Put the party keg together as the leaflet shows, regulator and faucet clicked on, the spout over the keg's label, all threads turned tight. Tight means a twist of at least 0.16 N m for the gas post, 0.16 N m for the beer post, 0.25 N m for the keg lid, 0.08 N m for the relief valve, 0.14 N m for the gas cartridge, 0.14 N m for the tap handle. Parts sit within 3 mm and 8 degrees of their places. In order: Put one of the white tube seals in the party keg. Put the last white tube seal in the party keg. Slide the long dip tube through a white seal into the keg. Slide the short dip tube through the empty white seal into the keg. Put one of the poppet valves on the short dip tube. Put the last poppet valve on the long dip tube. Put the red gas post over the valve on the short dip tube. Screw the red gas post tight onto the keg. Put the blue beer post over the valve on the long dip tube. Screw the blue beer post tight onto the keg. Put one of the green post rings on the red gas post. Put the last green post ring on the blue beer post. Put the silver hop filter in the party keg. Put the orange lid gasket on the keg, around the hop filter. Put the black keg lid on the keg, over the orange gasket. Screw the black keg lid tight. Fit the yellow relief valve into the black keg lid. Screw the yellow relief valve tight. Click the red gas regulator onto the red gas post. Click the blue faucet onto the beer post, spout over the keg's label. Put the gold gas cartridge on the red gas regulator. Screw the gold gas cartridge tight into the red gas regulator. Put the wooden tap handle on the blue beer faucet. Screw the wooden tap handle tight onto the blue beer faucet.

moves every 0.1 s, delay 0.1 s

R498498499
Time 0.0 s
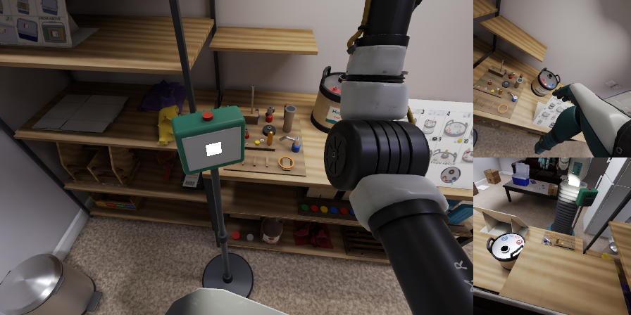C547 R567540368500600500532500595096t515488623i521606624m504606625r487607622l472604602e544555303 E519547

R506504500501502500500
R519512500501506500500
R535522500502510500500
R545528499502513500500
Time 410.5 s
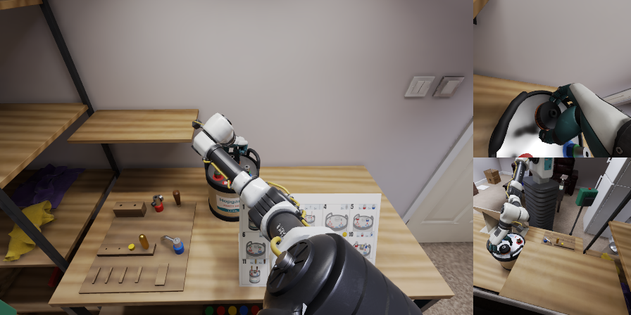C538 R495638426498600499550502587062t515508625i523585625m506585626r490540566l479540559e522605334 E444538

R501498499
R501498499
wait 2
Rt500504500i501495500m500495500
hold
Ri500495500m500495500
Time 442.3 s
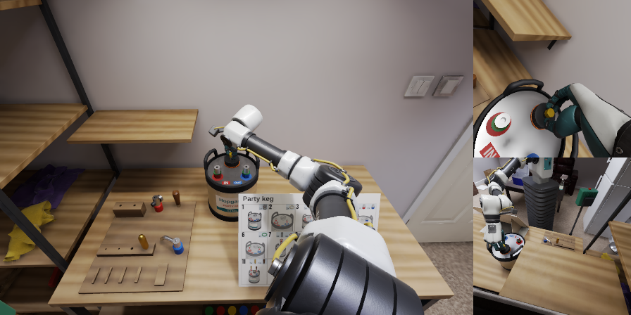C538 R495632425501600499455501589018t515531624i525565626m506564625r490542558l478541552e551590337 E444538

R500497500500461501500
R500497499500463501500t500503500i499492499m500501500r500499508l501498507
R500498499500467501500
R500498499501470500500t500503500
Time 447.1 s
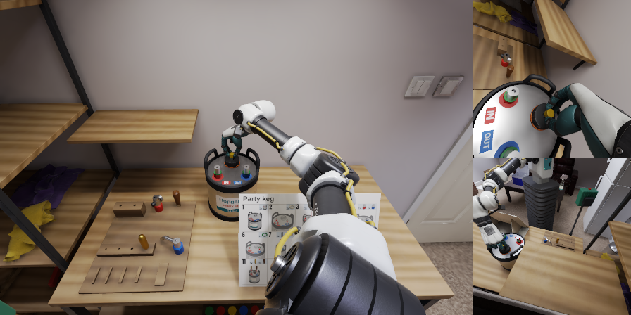C538 R496632425501600499421501562012t514535624i524562625m506562625r490540560l479539555e549585340 E444538

R499498498500539500500m500496499r500501497l500501498
R499498498500543501500
R499498498500547500500l500501499
R499498499500552500500i499495498r499501499l500501499
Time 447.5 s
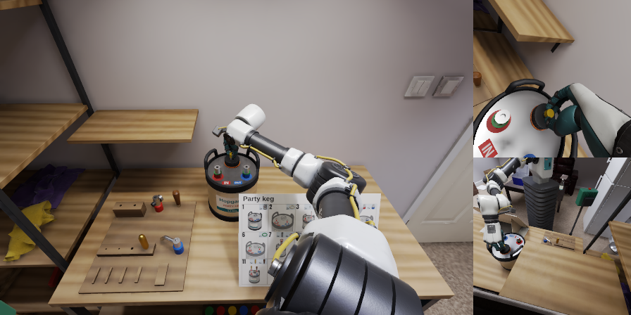C538 R496632425500600499463501593012t515535624i524562626m507562625r490540558l479540552e552588337 E444538

R500498499500557500500
R500499500500562499500t501508497r500501499l500501499
R500498499500564499500
R500498499500558498500
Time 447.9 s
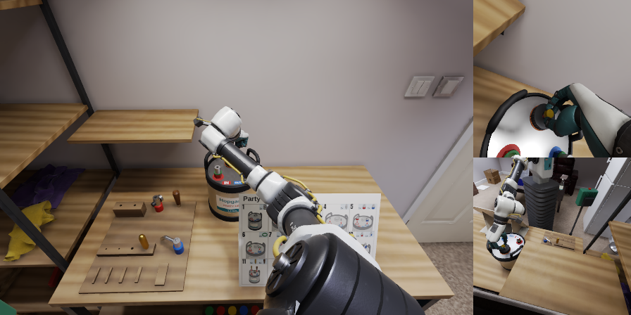C538 R496632426499600499537502593012t515534624i524561625m506561625r490541557l478541551e532602335 E444538

R500498499500549498500m500498499r500502499
R501498499500541499500
R501498498501528499500t501505499i499498500m500499500r500501500
R502498498501502499500t501501500i500499500m500499500r500499500
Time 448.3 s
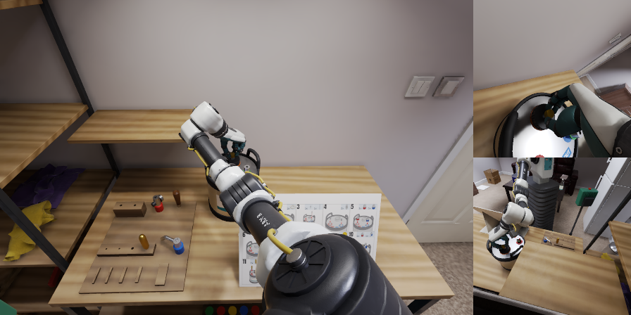C538 R496632426499600499585501553012t514534624i524561625m507561625r490543556l478542551e506597337 E444538

R502498498500477499500t500498500i500502500m500501500
R503498498500463500500r500499500
R502498498500452501500
R502498499500444501500m500501500
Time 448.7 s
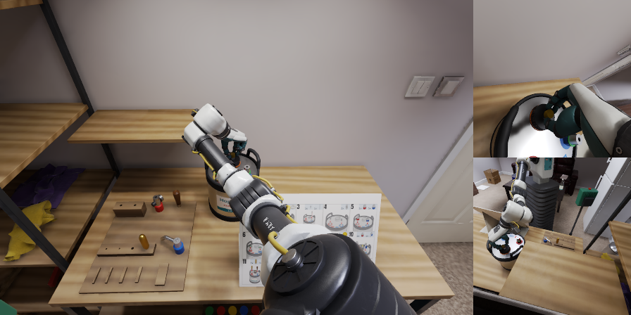C538 R496632425500600499567500574016t515531624i524563625m507562625r490542556l478542551e511601336 E444538

R501497498500437500500t500501500
R500497498500436500500i500499500
R498497497500441501500
R498497498500446501500
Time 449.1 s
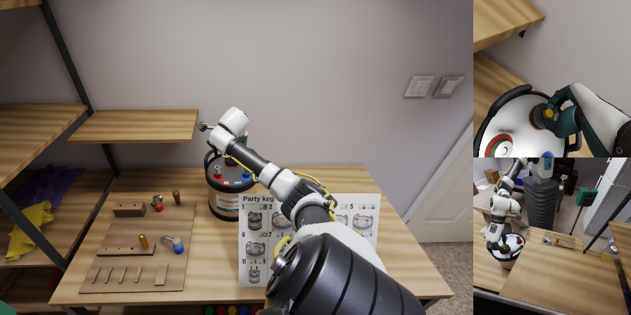C538 R496632426501600499494501600016t515532624i524563625m507563625r491542556l478542551e540599335 E444538

R498497498500452502500
R499497499500457501500
R500497499500460501500
R500497499500462501500t500503500i499500500r500499510l501497509
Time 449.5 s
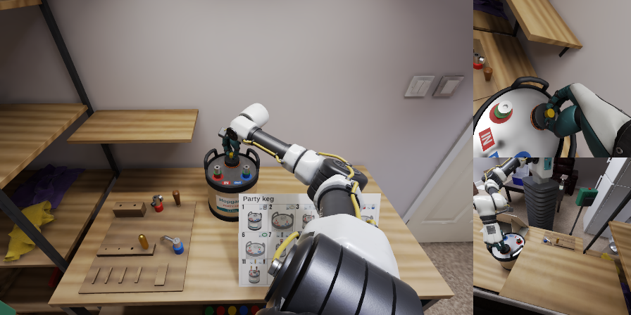C538 R496632425501600499438501578016t515532624i524563625m506563625r491542556l478542551e553586337 E444538

R500497499500465501500
R500498499500468501500
R500498498500470500500t500501500i500498500m500499500
R500498498501472500500t500504499i500496499m500497499r499500499l500501499
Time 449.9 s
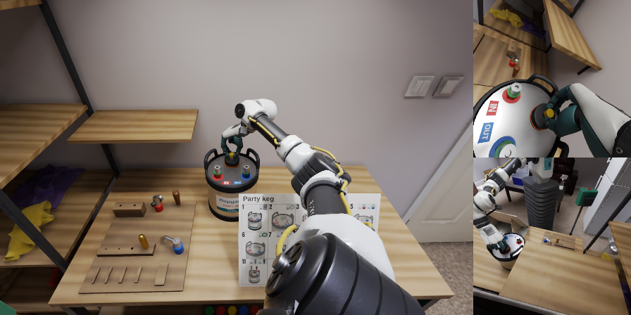C538 R496632426500600499410501543015t515534624i523564625m506563625r491541566l479539560e545586341 E444538

R499498497501479500500t501508497i499494498m500496498r499500497l501500497
R499498497500489500500
Rt500509497i499495499m500497499r500500497l501500497
Rr500500497
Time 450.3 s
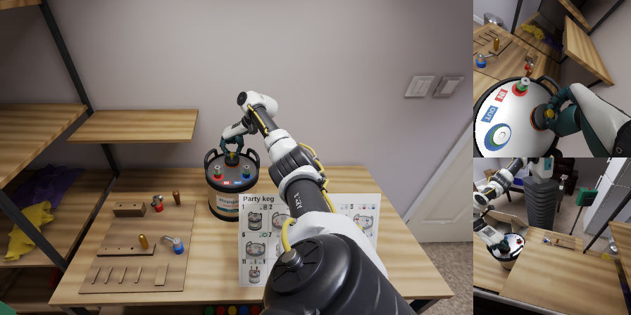C538 R496632426500600499402500521012t515534624i523562625m506561624r490540563l479539557e533584344 E444538

Rl500500497
Rr500500497l500500498
Rl500500498
R499497497r500501497l500501498
hold
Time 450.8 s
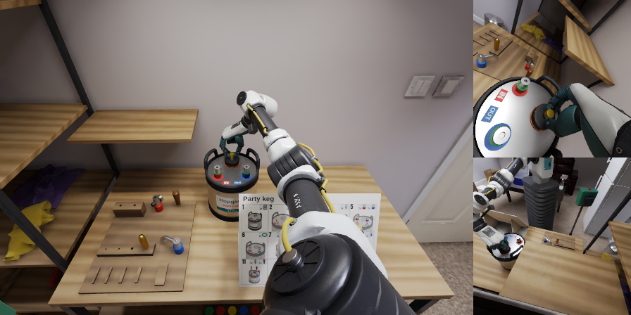C538 R496632426500600499402500521012t515534624i523561625m507561624r490540559l479539554e532584345 E444538

hold
R500497498501510500500r500501498l500501499
R500497498501520500500
R500497497501527500500
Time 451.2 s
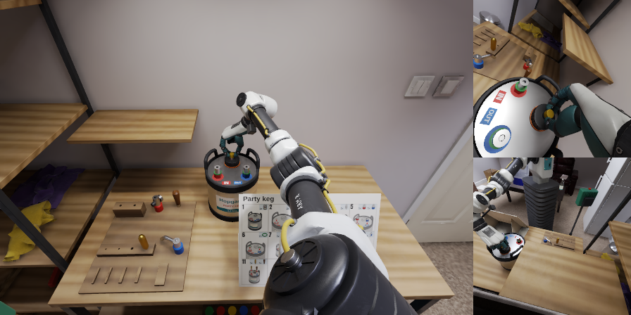C538 R496632426501600500404501528012t515534624i523561625m507561624r490541557l478540552e534584344 E444538

R500497497500528500500t501508498i500498499m500499500r500501499l500501499
R500498498500531500500
R499498498500534500500i500497499m499498499
R498498498500537500500m499497499
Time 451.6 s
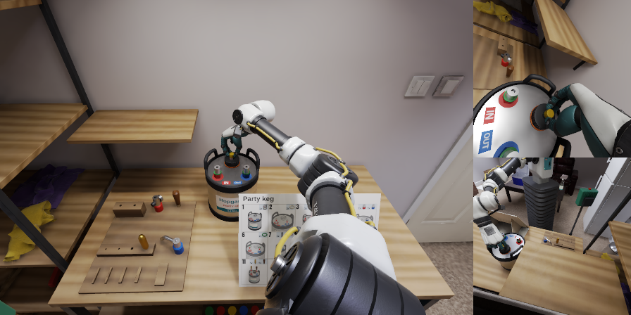C538 R496632426501600499421501562012t514534624i524562625m507562625r490542556l478542551e548585340 E444538

R498498498500539500500
R499498498500543501500t502509498i499496499
R499498498501547500500
R499498499500552500500m500497499
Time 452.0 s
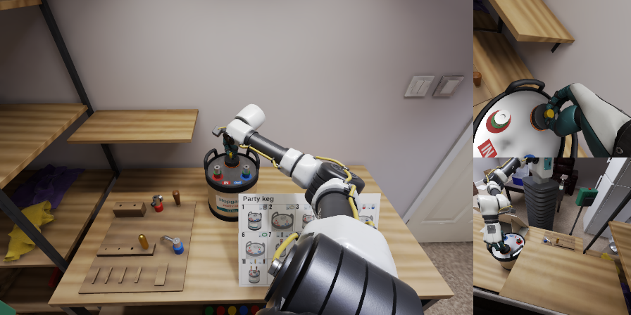C538 R495632425500600499463501593012t514534624i524561625m506561625r490542556l478542551e552589337 E444538

R499498500500558500500i499495499
R499498500500562500500
R499499499500564499500i499496499
R499499499499558499500
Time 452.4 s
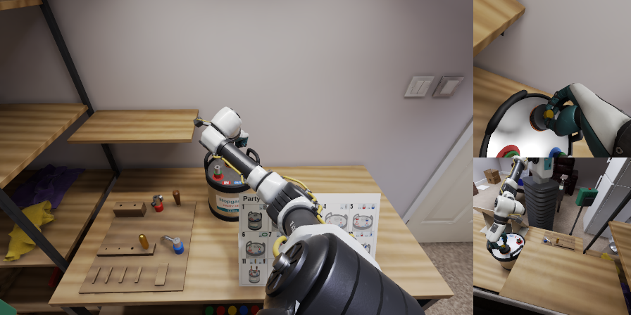C538 R496632426499600500537500593012t514533624i524560625m506560624r490542556l478542551e532602335 E444538

R499499498499548499500t503511497
R499499498499541499500t504511497
R499498498499530499500t503507498i500498499m500499500
R500498498499505499500t501502500i500499500m500499500
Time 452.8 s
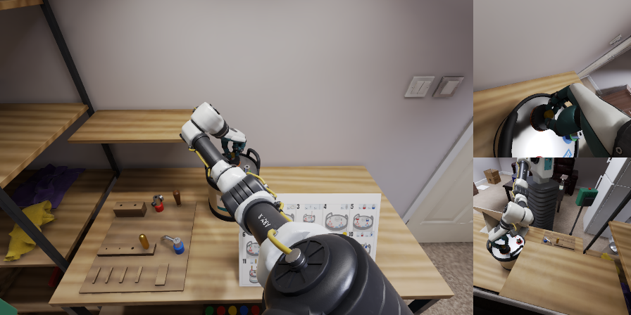C538 R496632426499600500584501554012t513533624i524560625m506560624r490542556l478542551e507598337 E444538

R500498498499481500500t500498500i500501500m500501500
R501498498500466500500t500496500i500503500m500503500
R501499498499455500500
R501499497499445500500t500499500i500502500
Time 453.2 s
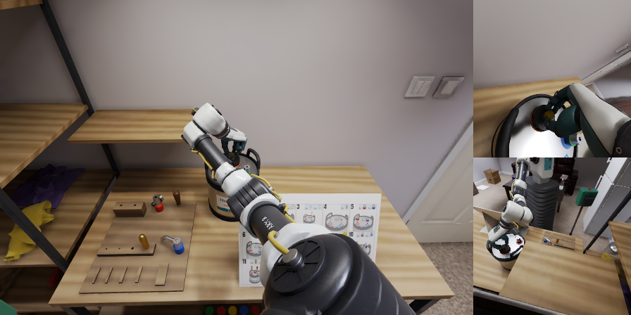C538 R496632426500600500570500572017t512530625i524562625m506562625r490542556l478542551e510600336 E444538

R500498497499438500500m500499500
R499497496500436500500
R499497496500440501500t501500500m500499500r500499502l500499501
R499498497499445501500t502500500m500501500r500497503
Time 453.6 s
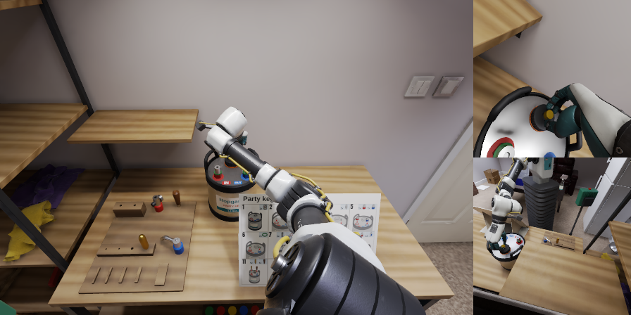C538 R495632426501600500498500600018t512530625i524563625m506562625r490542556l478542551e538600335 E444538

R499498498499451501500r500498506l501498505
R499498499499456501500m501501500
R500498499500459501500m501501500
R500497500500461501500t501506499i500496500r500500505l500500505
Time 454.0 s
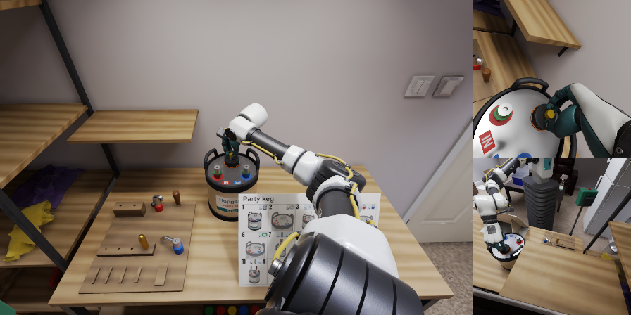C538 R495632425501600499439501579019t514530625i524563625m506563625r490540562l479539555e552587337 E444538

R501497499500465501500
R500498498500468500500t501506500i500496500
R500498498500471500500t500502500i499500500m500499500
R500499499500471500500t500505498i499497499m500497499r500500498l501500499
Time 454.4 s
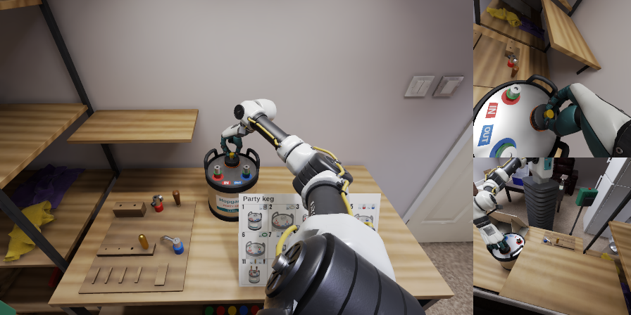C538 R495632426501600500411501545014t516533625i524561626m507564625r490540566l478539560e546586341 E444538

R499499498t500509497i499495498m499496499r500500497l501500497
R499499498500502500500
R500498497501520499500t500510497m500497499r500500497l501500497
R501498497501528499500r500500497
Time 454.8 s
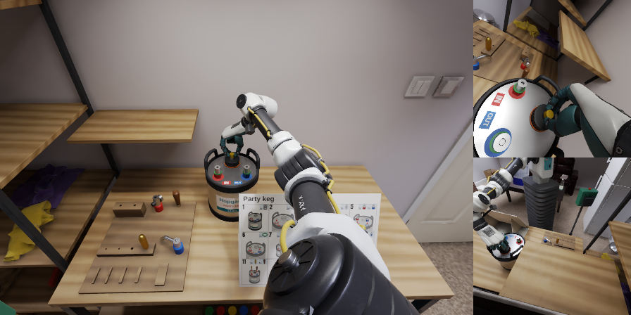C538 R496632426500600499405500532012t515533624i524560625m506561624r490540563l479540557e536585343 E444538

R500498497501530500500t500510497l500500498
R499498498500533500500t501507498i499496499r500500497l500500498
R498498498500536500500t502506499i499497500m500498500l500500498
R498498498500538500500r500501498l500501498
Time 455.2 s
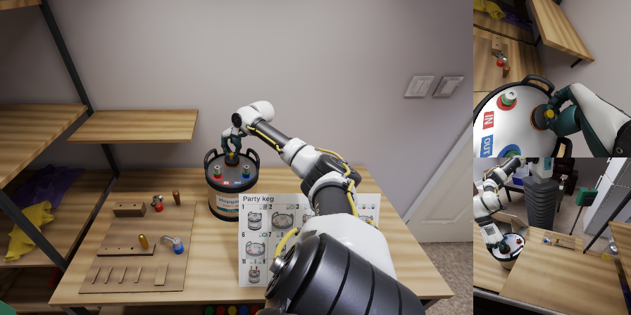C538 R495632426501600499426501567012t514534624i524560625m507561624r490540560l479540555e550585339 E444538

R499498498501541500500t502507498i499497499l500501498
R499499498500545500500t503509497i499496498m499497498r499501498
R499499498500550500500t503510497m499496498l500501498
R499499499500556500500r500501498
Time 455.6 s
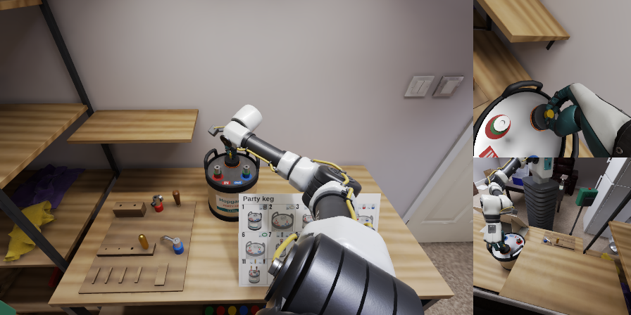C538 R495632425500600499472501596012t514534624i524560625m506561624r490541558l479541552e550591336 E444538

R500499499500561500500t503509498
R499498499500563500500r500502499
R499498499500561499500
R499499498499552499500
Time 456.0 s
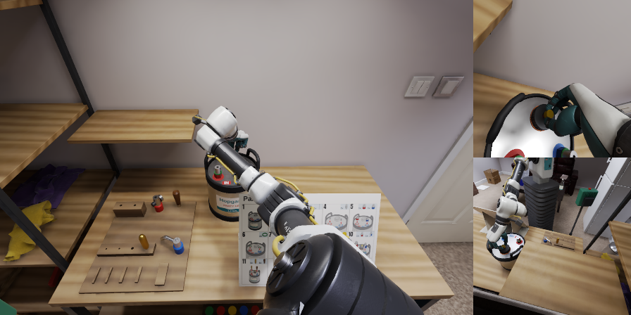C538 R496632426499600500556501583012t515533624i524560625m506560624r490542556l478541551e520603335 E444538

R499499498499544499500
R500498498499537499500t502508497m500498499
R500498498500515499500t501503499i500499500m500499500
R500498498500489499500t500499500i500501500m500501500
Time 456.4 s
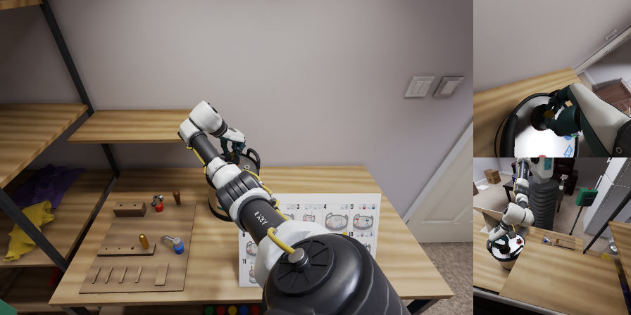C538 R495632426499600499588501548012t514534624i524560625m506561624r490543556l478541551e503596337 E444538

R501499497500469500500t500497500i500502500m500502500
R501498498500459500500
R501498498500449500500
R501498498500441500500m500499500
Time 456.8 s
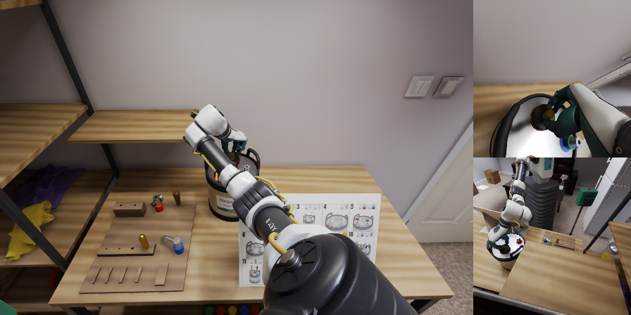C538 R495632426500600500561500579017t514531624i524562625m505563624r490543556l478541551e513602336 E444538

R501498497500438501500
R500497497500439501500
R499497498500444501500t500499500r500499502l500499501
R499497499499450501500
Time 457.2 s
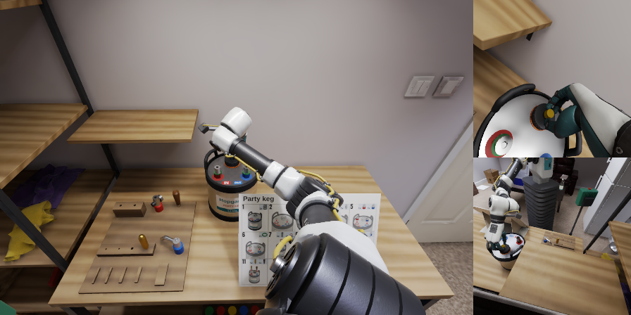C538 R495632425501600500478500597017t514531624i524563625m505562624r490542556l478541551e547594336 E444538

R499497499499454501500
R500497499500458501500m501500500r500500501l500500501
R500497499500461501500r500500501
R500498499500464501500t501504500i500496500m501502500r500499508l501499507
